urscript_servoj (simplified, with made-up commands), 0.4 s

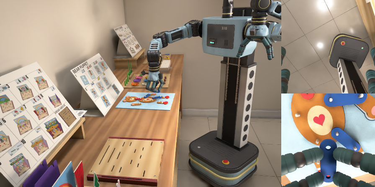R joints 78 22 -88 69 -99 84 29, 559 -110 838, 0 0 -100, -95 -31 0, 10, tips 19 -13 109, 19 14 109, -19 13 110, -19 -13 110. L joints 117 86 -86 122 -71 115 -36, 341 355 1086, 0 0 -100, 24 -97 0, 112, tips 19 66 131, 19 -66 131, -19 -66 131, -19 66 131. Torso joints 660. Base. Camera 1360 901 1343, -53 -77 -37, -81 59 -7
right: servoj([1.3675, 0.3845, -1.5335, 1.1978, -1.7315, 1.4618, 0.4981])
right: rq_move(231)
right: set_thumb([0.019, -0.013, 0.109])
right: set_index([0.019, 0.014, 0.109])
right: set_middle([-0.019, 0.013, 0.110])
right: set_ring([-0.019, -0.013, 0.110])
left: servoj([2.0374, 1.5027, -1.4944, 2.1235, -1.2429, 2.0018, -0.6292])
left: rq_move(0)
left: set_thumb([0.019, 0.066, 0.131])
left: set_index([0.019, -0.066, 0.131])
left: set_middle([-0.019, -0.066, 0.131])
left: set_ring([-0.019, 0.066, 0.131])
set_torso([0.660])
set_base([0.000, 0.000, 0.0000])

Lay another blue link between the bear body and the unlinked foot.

right: servoj([1.3568, 0.3764, -1.5387, 1.1870, -1.7374, 1.4499, 0.4968])
right: rq_move(255)
right: set_thumb([0.019, -0.011, 0.108])
right: set_index([0.019, 0.010, 0.107])
right: set_middle([-0.019, 0.010, 0.108])
right: set_ring([-0.019, -0.010, 0.108])
left: servoj([2.0352, 1.5022, -1.4962, 2.1190, -1.2464, 2.0002, -0.6340])
set_base([0.000, 0.000, -0.0001])
